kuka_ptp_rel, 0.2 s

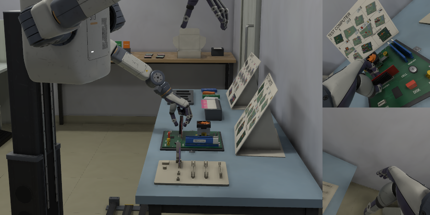R joints 112 18 -78 112 -100 102 -89, 451 17 1336, 0 0 -100, 100 0 0, 96, tips 15 -12 123, 21 106 124, 4 106 125, -13 107 122, -28 104 102. L joints 114 130 -145 91 -84 19 146, 227 632 871, 4 2 -100, -98 -21 -4, 22, tips 15 -29 124, 24 -66 126, 6 -65 125, -10 -41 63, -21 -39 58. Torso joints 845. Base. Camera 749 -1410 1431, -28 93 -23, 96 29 0

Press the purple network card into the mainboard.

R: PTP_REL {A1 0.00, A2 0.08, A3 0.02, A4 0.08, A5 0.01, A6 0.00, A7 0.01}
L: PTP_REL {A1 -4.12, A2 -0.45, A3 3.60, A4 2.68, A5 -0.67, A6 0.21, A7 2.77}
L: GRIP(20.5)
L: SET_thumb({thumb_x 0.0, thumb_y -0.9, thumb_z 0.0})
L: SET_middle({middle_x 0.1, middle_y 1.7, middle_z -0.1})
L: SET_ring({ring_x 0.0, ring_y 0.2, ring_z 1.3})
L: SET_little({little_x -0.1, little_y -0.1, little_z 1.2})
